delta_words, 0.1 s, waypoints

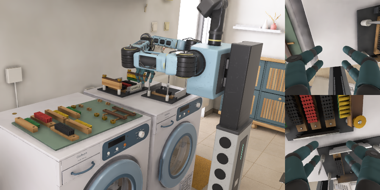R 34 424 1850, 0 100 0, 72 0 69, 58, tips 19 -37 131, 19 37 131, -19 37 131, -19 -37 131. L 37 423 1603, 0 100 -1, 72 1 69, 42, tips 18 29 131, 19 -29 131, -19 -30 131, -19 30 131. Base. Camera 1420, 2 30 95, 100 -6 0

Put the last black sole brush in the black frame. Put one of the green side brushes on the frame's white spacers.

R left 2 up 1 near 2 cw 1 close 1t500500500i500500500m500500500r500500500 L left 3 down 1 near 2 tipaway 0i500500500m500500501r500500500 B501544505
